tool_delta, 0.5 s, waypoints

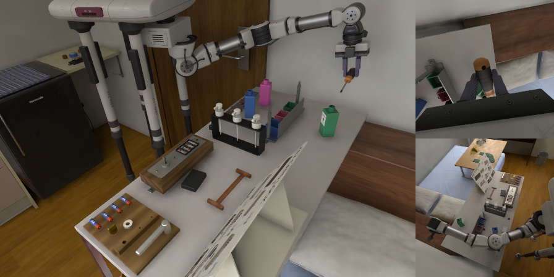R 542 470 1030, 14 98 -13, 80 -19 -57, 31. Base. Camera 679, -4 59 81, 100 7 0

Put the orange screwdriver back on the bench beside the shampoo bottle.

R542502601505500500470 B500500500
